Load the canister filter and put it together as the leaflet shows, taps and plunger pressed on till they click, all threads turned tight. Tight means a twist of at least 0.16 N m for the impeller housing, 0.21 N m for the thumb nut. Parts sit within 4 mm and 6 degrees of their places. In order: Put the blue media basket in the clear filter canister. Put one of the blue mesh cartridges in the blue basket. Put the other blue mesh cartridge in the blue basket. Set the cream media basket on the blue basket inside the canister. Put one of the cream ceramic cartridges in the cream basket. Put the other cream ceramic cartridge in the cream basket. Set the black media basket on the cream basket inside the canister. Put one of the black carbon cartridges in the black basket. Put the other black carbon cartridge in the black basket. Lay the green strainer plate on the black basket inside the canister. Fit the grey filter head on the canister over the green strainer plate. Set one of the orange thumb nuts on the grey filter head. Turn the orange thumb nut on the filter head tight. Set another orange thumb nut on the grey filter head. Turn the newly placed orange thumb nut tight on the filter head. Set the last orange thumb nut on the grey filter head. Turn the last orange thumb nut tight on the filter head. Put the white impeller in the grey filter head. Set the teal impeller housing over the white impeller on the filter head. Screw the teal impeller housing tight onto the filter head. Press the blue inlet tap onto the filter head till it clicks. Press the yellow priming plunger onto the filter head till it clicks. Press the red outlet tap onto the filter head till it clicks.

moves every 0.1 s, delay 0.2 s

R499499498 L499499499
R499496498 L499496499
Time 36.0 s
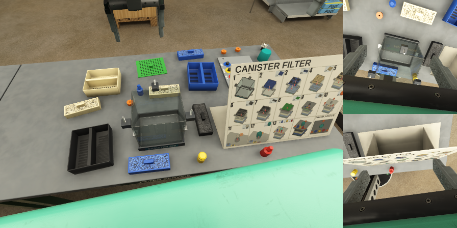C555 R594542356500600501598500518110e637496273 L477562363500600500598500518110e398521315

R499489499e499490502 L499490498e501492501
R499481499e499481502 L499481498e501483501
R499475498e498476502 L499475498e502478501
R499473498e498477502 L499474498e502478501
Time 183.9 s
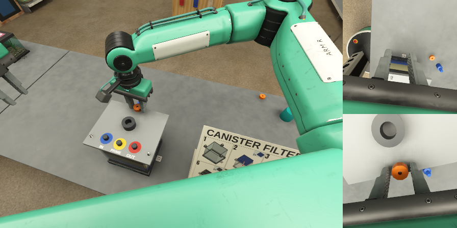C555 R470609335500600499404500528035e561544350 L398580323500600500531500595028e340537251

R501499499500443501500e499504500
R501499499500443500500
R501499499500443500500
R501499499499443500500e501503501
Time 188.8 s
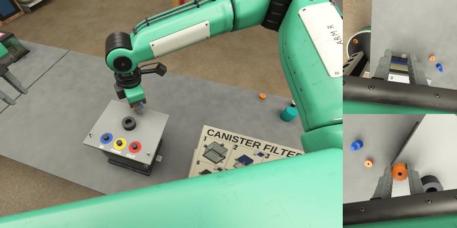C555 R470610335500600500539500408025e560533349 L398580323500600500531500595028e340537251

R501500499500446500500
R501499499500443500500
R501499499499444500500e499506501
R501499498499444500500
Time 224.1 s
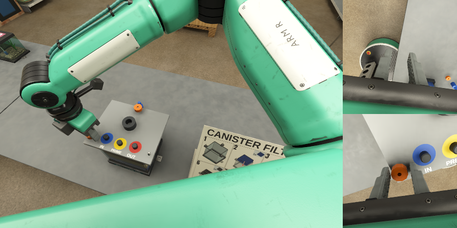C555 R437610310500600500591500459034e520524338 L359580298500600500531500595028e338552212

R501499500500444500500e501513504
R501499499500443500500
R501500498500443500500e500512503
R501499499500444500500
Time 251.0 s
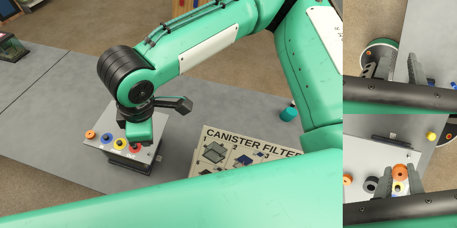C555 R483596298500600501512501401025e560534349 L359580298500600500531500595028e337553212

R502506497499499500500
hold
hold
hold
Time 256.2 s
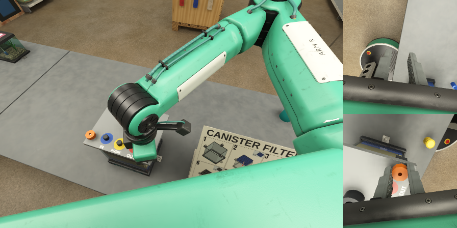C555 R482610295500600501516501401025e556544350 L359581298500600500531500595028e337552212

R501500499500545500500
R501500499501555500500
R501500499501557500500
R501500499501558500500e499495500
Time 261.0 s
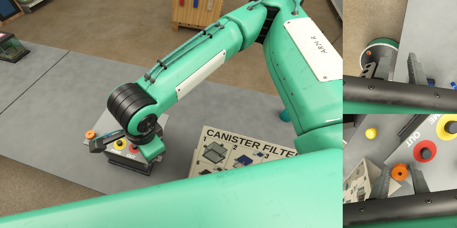C555 R482610295500600500433500574035e555541350 L359581298500600500531500595028e337552212

R501499499499443501500e501502500
R501499500499443501500
R502500500500444500500
R502500499500443500500
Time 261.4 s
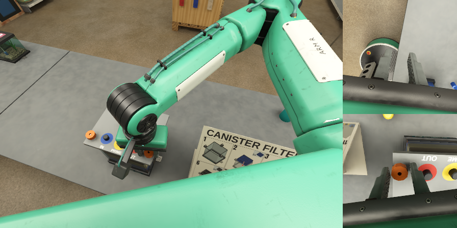C555 R482610295500600500400500500035e555543350 L359581298500600500531500595028e337553212

R501499499500443500500e499500500
R501499499499443501500
R501500499499443501500
R501500499500444500500
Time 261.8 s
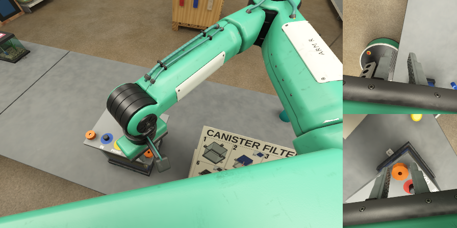C555 R482610295500600500433500425035e555543350 L359581298500600500531500595028e337552212

R501499499500444500500e500499501
R501499499499443500500
R501500499499447500500
R501500499500466501500
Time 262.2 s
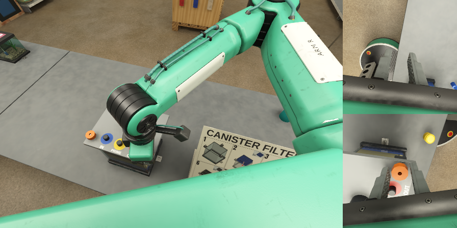C555 R482610295500600500510500401035e555544350 L359581298500600500531500595028e337553212

R501499500500487501500
hold
hold
R501499499500502500483
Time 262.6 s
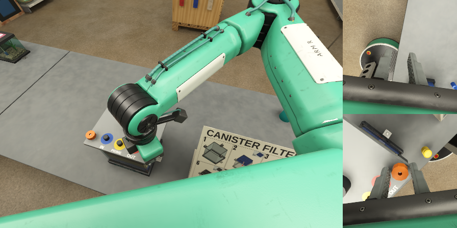C555 R482610295500600500550500413035e556545350 L359581298500600500531500595028e337552212

R501499499500506500500
R501500499501525500500
R501500499501545500500e499498500
R501500499501554500500
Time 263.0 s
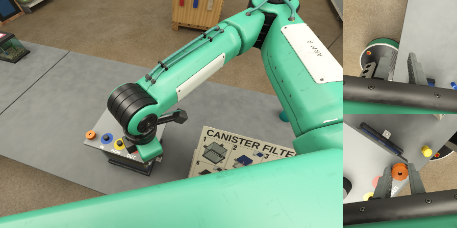C555 R482610295500600500542500409027e556545351 L359581298500600500531500595028e337552212

R501500499501557500500
R501500499501558500500e500496500
R501500499501556500500
R501500499501556499500
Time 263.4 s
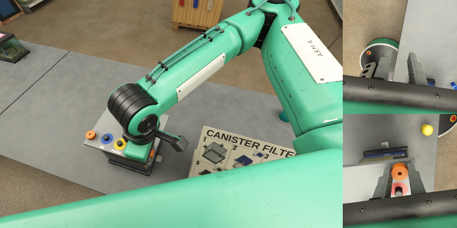C555 R482610295500600500464500407027e556545350 L359581298500600500531500595028e337552211

R501500499501558499500
R501500499501557499500
R501500499501556499500
R501500499501557499500e498495500
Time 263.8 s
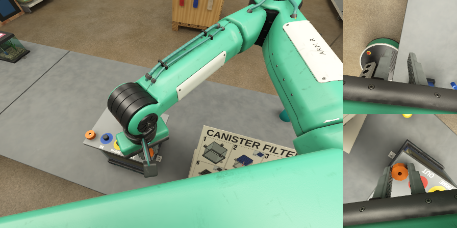C555 R482610295499600500407499464027e556543350 L359580298500600500531500595028e337552212

R501500499501557499500
R501500499501557499500
R501500499500557499500
R501500499500557499500
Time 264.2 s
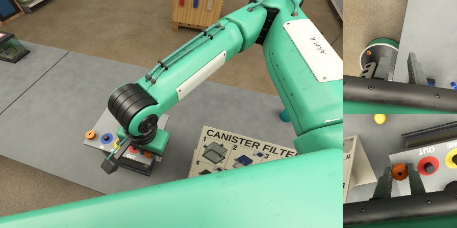C555 R482610295499600500411499546027e555542350 L359581298500600500531500595028e337552212

R501500499500557499500e499497500
R501500499500557499500
R501500499500557500500
R501500499500556500500
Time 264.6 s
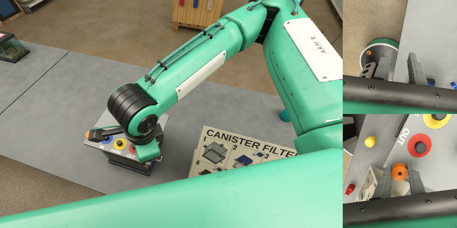C555 R482610295500600500476500597027e555542350 L359581298500600500531500595028e337553212

R501500499500557500500e499496499
R501500499501557500500
R501500499501557499500
R501500500501557500500
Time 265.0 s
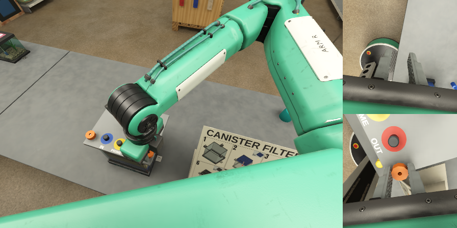C555 R482610295500600500556500583027e555540350 L359581298500600500531500595028e337552212

R501500500501557500500
R501500500501558499500e499497500
R501500500501557499500
R501500500501557499500
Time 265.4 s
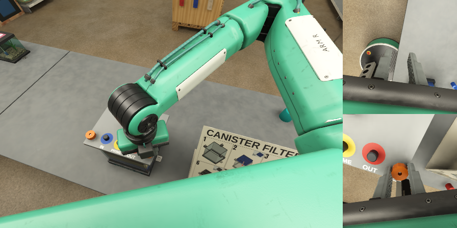C555 R482610295499600500599501513027e555540350 L359581298500600500531500595028e337552212

R501500500501553499500e497495499
R501500499501533499500
R501500499500512499500
R501500499500502500500
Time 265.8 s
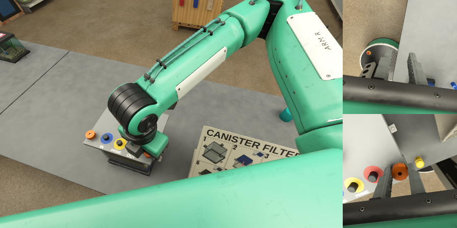C555 R482610295500600500580500439027e555538350 L359581298500600500531500595028e337552212

hold
hold
R501500499500499500510
R501500500500494500508
R501499500500476500500
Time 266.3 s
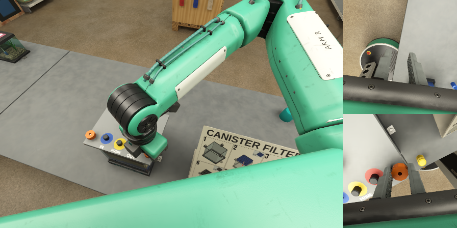C555 R482610295500600500577500436027e555537350 L359581298500600500531500595028e337552212

R502499499500457500500
R502499498499446500500
R501499499499443500500
R501499500500443500500e501501501
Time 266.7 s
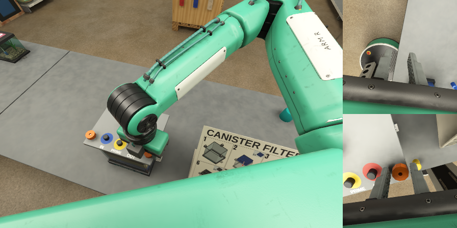C555 R482610295500600500594500465035e555538350 L359581298500600500531500595028e337552212

R501499499500443500500
R501499499499443500500
R501500499499442500500
R502500499500443501500e501501500
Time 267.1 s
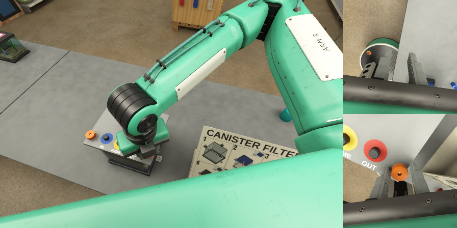C555 R482610295500600500589500547035e555539350 L359581298500600500531500595028e337552212

R501500499500443501500
R501499499500443500500
R501499499500443500500
R501499499499443500500
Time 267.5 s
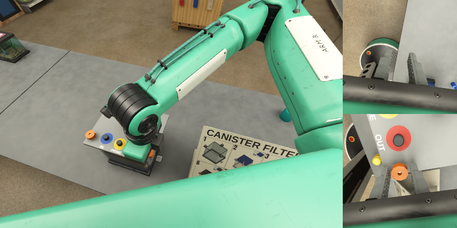C555 R482610295500600500523500597035e555540350 L359580298500600500531500595028e337552212

R501500499499443500500e500500500
R501500500500443500500
R501499499500443500500
R501499499500443500500
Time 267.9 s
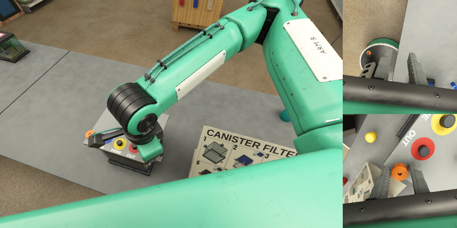C555 R482610295500600500443500582035e555542350 L359580298500600500531500595028e337552212

R501499499500444501500
R502499499499443501500
R502499499499443500500e502501501
R501500500500442500500
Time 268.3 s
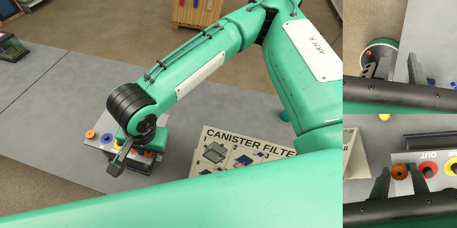C555 R482610295500600500401500511035e555543350 L359580298500600500531500595028e337552212

R501500499500443500500
R501500499500443500500
R501499499499443501500
R501499499499442501500e500500499
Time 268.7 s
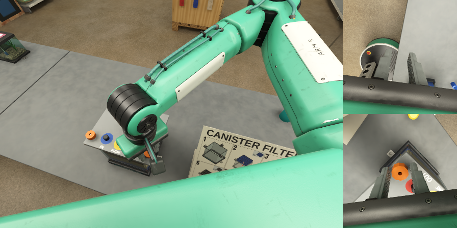C555 R482610295500600500426500433035e555544350 L359581298500600500531500595028e337552212

R502499499500442500500
R501499499500443500500
R501500499499447500500 L501499499
R501500500499466500500
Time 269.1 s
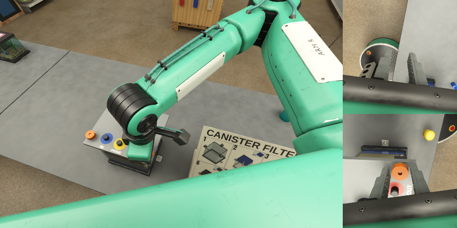C555 R482610295500600500501500400035e555544350 L359581298500600500531500595028e337552212

hold
R501499499500498501500
hold
R501499499500500500483
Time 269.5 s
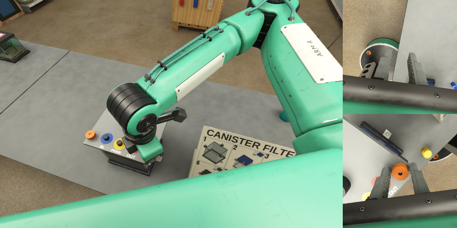C555 R482610295500600500550500413035e555545350 L359581298500600500531500595028e337552212

R501499500500501500500
R501500500500506500500
R501500499501525500500
R501500499501545500500e499496500
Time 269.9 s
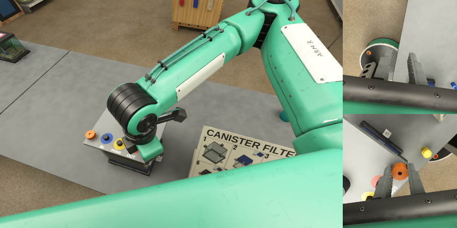C555 R482610295500600500550500413025e556545350 L359581298500600500531500595028e337552212

R501500499501555500500
R501500499501558500504
R501500499501557500500
R501500499501557500500
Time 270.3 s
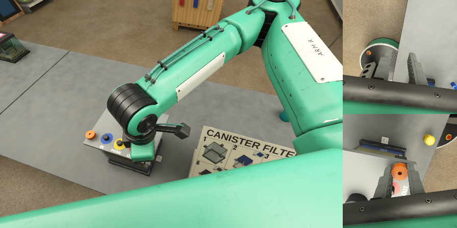C555 R482610295500600500496500400025e555544350 L359581298500600500531500595028e337552212

R501500499501556500500e498496499
R501500499501557499500
R501500499501558499500
R501500499501557499500
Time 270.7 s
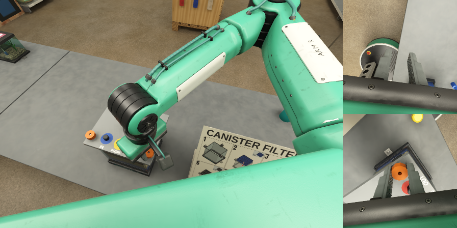C555 R482610295499600499423499436025e556544350 L359581298500600500531500595028e337552211

R501500499501557499500
R501500499501557499500e498496500
R501500499501557499500
R501500499501558499500
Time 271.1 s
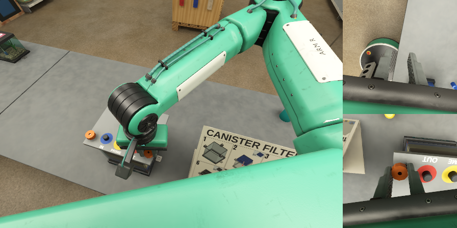C555 R482610295499600500401499515025e556543350 L359580298500600500531500595028e337552212

R501500499501557499500
R501500499500557499500e498496499
R501500499500558499500
R501500499500557499500
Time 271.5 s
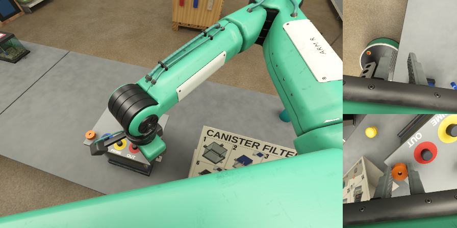C555 R482610295499600500445500584025e555542350 L359581298500600500531500595028e337552212

R501500499500557499500
R501500499500557500500
R501500499501558500500
R501500500501557499500
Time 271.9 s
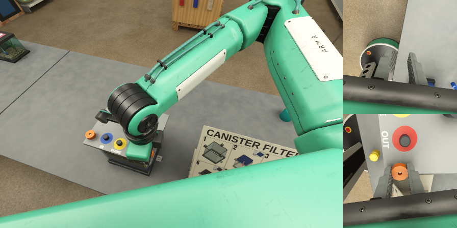C555 R482610295500600500526500596025e555541350 L359580298500600500531500595028e337552212

R501500500501557499500e499495500
R501500500501557500500
R501500500501557500500
R501500500501557499500
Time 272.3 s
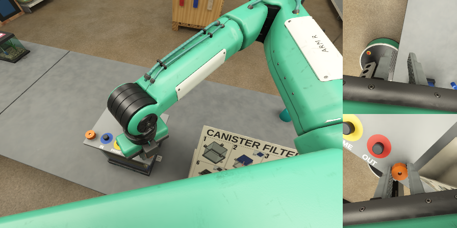C555 R482610295500600500590500544025e555540350 L359580298500600500531500595028e337552212

R501500500501557499500
R501500500501553499500
R501500500501533499500
R501500500501512499500
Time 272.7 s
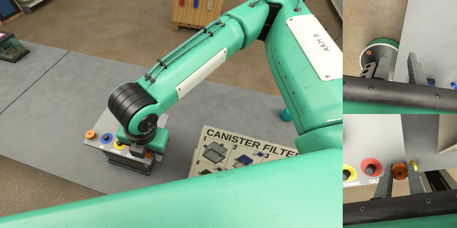C555 R482610295499600499592500461025e555539350 L359580298500600500531500595028e337552212

hold
hold
R501500500500499499510
R501500500500494499500e497496499
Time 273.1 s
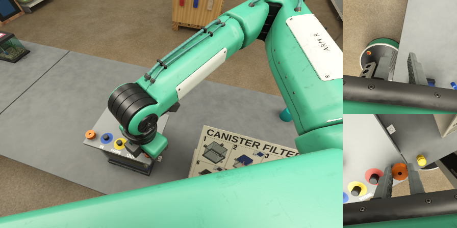C555 R482610295499600500577500436025e555539350 L359580298500600500531500595028e337552212

R502500499500476500500
R502499498500456501500
R502499498500446500500
R501498499500444500500
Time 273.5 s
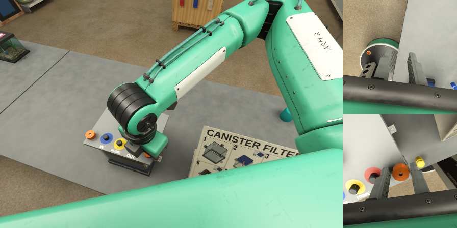C555 R482610295500600500586500449035e555538350 L359581298500600500531500595028e337552212

R500499500500443500500
R501500500500442500500e499501500
R502500499499443500500
R502499499499443500500
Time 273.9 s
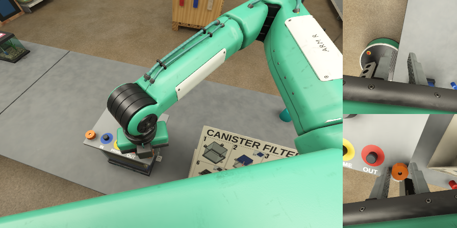C555 R482610295500600500596500527035e555540350 L359580298500600500531500595028e337552212

R501499499500443500500
R501499499500443501500
R501500499499443500500e500500500
R501500499500444500500
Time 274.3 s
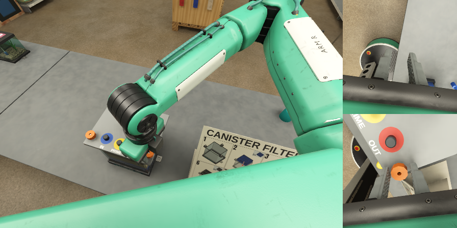C555 R482610295500600500543500590035e555541350 L359581298500600500531500595028e337552212

R501499499500444501500
R501499499499443500500
R501499499500443500500
R501499499500442500500e500500501
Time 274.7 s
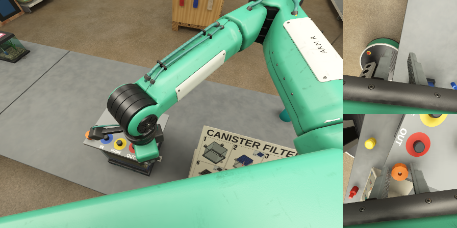C555 R482610295500600500461500592035e555542350 L359581298500600500531500595028e337552212

R501499499500443500500
R501500500500443500500
R501500499499443501500
R502499499499443501500
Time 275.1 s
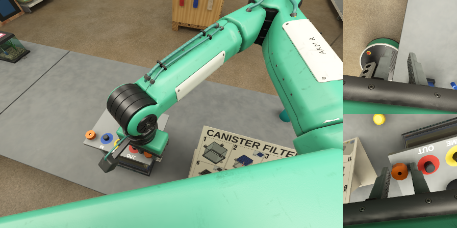C555 R482610295500600500405500532035e555542350 L359581298500600500531500595028e337552212

R502499499500443500500e501499501
R501500499500443500500
R500500499500442500500
R501499499499442500500
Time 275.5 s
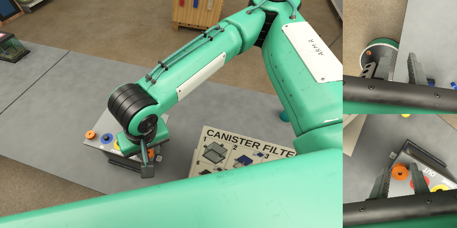C555 R482610295500600500413500451035e555544350 L359581298500600500531500595028e337552212

R501499500499443501500
R502500500499443501500e503500500
R502500499500443500500
R501499499500447500500
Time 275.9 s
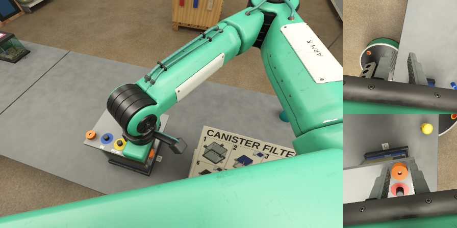C555 R482610295500600500479500402035e555545350 L359581298500600500531500595028e337552212

R500499499500465500500
hold
hold
hold
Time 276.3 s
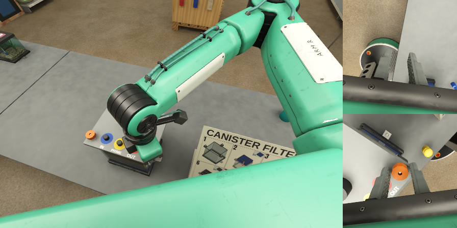C555 R482610295500600500548500412035e555544350 L359581298500600500531500595028e337552212

R502499499500501500483
R501499499500505500500
R501499499500525500500
R501499499500545501500
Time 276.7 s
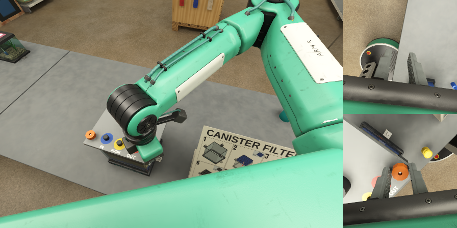C555 R482610295500600500549500413027e555544350 L359581298500600500531500595028e337552212

R501499499501555500500
R501499499501557500500e500495500
R501499499501558500500
R501499499501558500500
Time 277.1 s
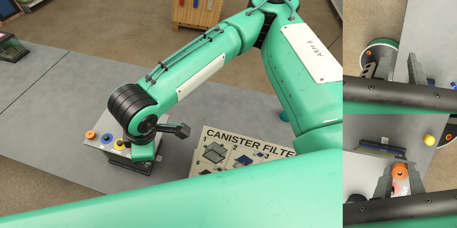C555 R482610295500600500496500400027e555545350 L359581298500600500531500595028e337552212

R501499499501556500500
R501499500501557499500
R501499500501557499500
R501499500501557499500
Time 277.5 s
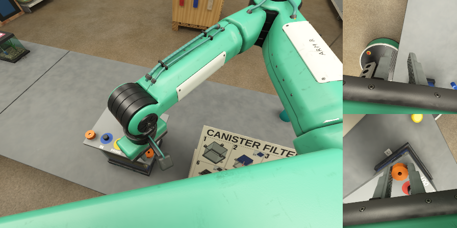C555 R482610295499600499422499437027e556544350 L359580298500600500531500595028e337552212

R501500500501557499500e497495499
R501500500501556499500
R501500499501556499500
R501500499501557499500
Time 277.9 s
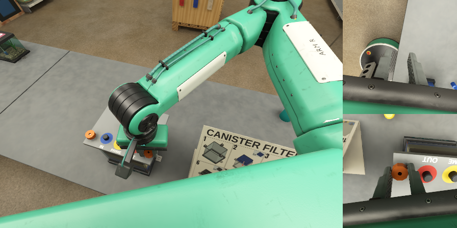C555 R482610295499600499401499516027e556543350 L359580298500600500531500595028e337552212

R501500499500557499500
R501500499500557499500e499496500
R501500499500557499500
R501500499500557499500
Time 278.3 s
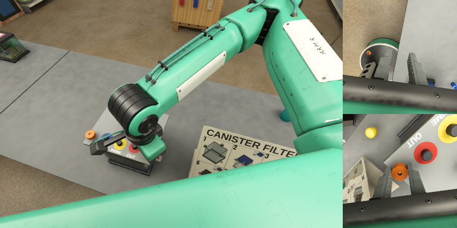C555 R482610295499600500446500584027e555543350 L359580298500600500531500595028e337552212

R501500499500557499500
R501500499500557500500
R501500499501557500500
R501500499501557500500e498495499
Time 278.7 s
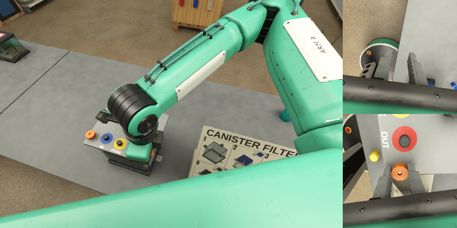C555 R482610295500600500527500596027e555541350 L359581298500600500531500595028e337552212

R501500499501557500500
R501500499501557499500
R501500499501557499500
R501500499501556499500
